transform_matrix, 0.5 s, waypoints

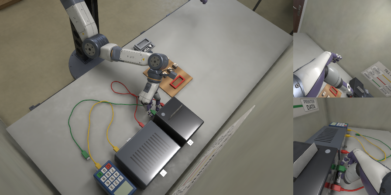R 730 -281 50, 55 -1 -83, -10 -99 -5, 12, tips 10 30 123, 15 68 125, 6 45 63, -11 43 56, -22 42 51. L 559 67 378, 65 -69 -30, -72 -70 5, 96, tips 15 12 123, 21 -106 124, 4 -106 125, -13 -107 122, -28 -104 102. Camera 931 -727 978, -26 44 -86, 73 67 13
right matrix: 0.826 -0.095 0.555 0.730 -0.108 -0.994 -0.010 -0.281 0.553 -0.052 -0.832 0.050; gripper: 0.012; thumb: 0.010 0.030 0.123; index: 0.015 0.068 0.125; middle: 0.006 0.045 0.063; ring: -0.011 0.043 0.056; little: -0.022 0.042 0.051
left matrix: 0.247 -0.716 0.653 0.559 -0.182 -0.696 -0.694 0.067 0.952 0.053 -0.303 0.378; gripper: 0.096; thumb: 0.015 0.012 0.123; index: 0.021 -0.106 0.124; middle: 0.004 -0.106 0.125; ring: -0.013 -0.107 0.122; little: -0.028 -0.104 0.102

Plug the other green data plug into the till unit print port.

right matrix: 0.826 -0.090 0.556 0.695 -0.096 -0.995 -0.018 -0.335 0.555 -0.038 -0.831 0.087; gripper: 0.027; thumb: 0.014 0.018 0.124; index: 0.015 0.076 0.125; middle: 0.006 0.044 0.073; ring: -0.009 0.039 0.064; little: -0.021 0.039 0.059
left matrix: 0.247 -0.716 0.653 0.559 -0.183 -0.696 -0.694 0.067 0.952 0.052 -0.303 0.378
